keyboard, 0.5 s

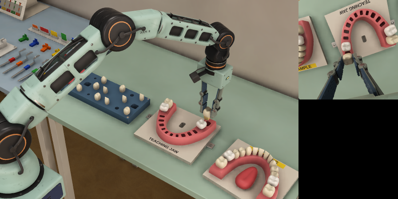R 209 891 1026, -1 100 0, -76 -1 65, 29. Base. Camera 1002, 1 64 77, 100 -1 0

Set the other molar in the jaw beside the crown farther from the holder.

> d1 f14 x29
